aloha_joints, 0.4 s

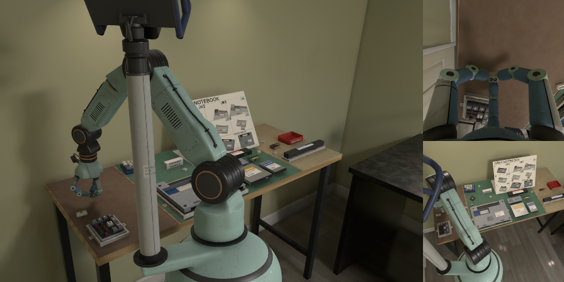R joints -42 32 104 -9 34 136, 366 348 906, 6 5 -100, 5 -100 -5, 16, tips 0 -17 133, 14 8 133, -13 8 133. Torso joints 283. Base. Camera -849 326 1617, 86 -32 -39, -33 -94 3
[-0.738, 0.557, 1.816, -0.154, 0.599, 2.373, 0.11, 0.000, -0.017, 0.133, 0.014, 0.008, 0.133, -0.013, 0.008, 0.133, 0.283, 0.000, 0.000, 0.000]

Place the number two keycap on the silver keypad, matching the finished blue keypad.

[-0.823, 0.377, 2.105, -0.255, 0.416, 2.063, 0.01, 0.000, -0.014, 0.131, 0.009, 0.005, 0.130, -0.009, 0.006, 0.130, 0.283, 0.000, 0.000, 0.000]
